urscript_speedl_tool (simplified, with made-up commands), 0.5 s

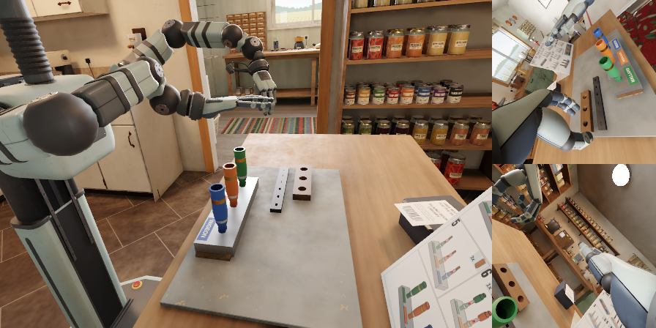R -18 226 653, 57 82 7, 82 -57 7, 25, tips 47 87 63, 22 120 81, 4 129 86, -14 119 86. L 39 242 853, 0 100 0, -37 0 93, 39, tips 12 -13 104, 20 -65 105, 5 -65 105, -9 -34 55. Base. Camera 460, -3 45 89, 100 8 0

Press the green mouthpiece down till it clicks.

right: speedl(in_tool([-0.082, -0.024, -0.001, 0.00, 0.00, 0.00]), a=5)
right: rq_move(177)
right: set_thumb([0.000, 0.000, 0.000])
right: set_index([0.000, 0.000, 0.000])
right: set_middle([0.000, 0.000, 0.000])
right: set_ring([0.000, 0.000, 0.000])
left: speedl(in_tool([0.001, -0.001, 0.000, 0.00, 0.00, 0.00]), a=5)
left: rq_move(130)
left: set_thumb([0.000, 0.000, 0.000])
left: set_index([0.000, 0.000, 0.000])
left: set_middle([0.000, 0.000, 0.000])
left: set_ring([0.000, 0.000, 0.000])
set_base([0.000, 0.000, 0.000])
